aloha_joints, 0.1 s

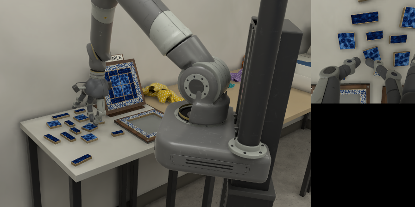R joints 17 45 -29 106 29 46 -40, 487 -321 860, 6 6 -100, 72 -69 0, 11, tips 0 -19 176, 30 123 159, 0 16 177, -30 124 157. Torso joints 793. Base. Camera 53 917 1482, 14 -91 -39, -98 -17 6
[0.291, 0.790, -0.504, 1.846, 0.510, 0.810, -0.696, 0.07, 0.000, -0.019, 0.176, 0.030, 0.123, 0.159, 0.000, 0.016, 0.177, -0.030, 0.124, 0.157, 0.793, 0.000, 0.000, 0.000]

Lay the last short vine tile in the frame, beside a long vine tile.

[0.348, 0.788, -0.437, 1.807, 0.389, 0.813, -0.922, 0.08, 0.000, -0.019, 0.176, 0.030, 0.125, 0.157, 0.000, 0.017, 0.178, -0.030, 0.124, 0.157, 0.793, 0.000, 0.000, 0.000]
